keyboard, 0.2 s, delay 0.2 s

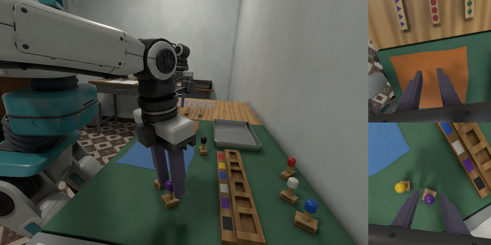R -16 261 331, 13 99 11, 66 0 -75, 46. L -20 227 904, -3 98 -19, 99 0 -16, 32. Base. Camera 1094, 2 34 94, 100 -5 0

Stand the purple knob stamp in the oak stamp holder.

R> x40
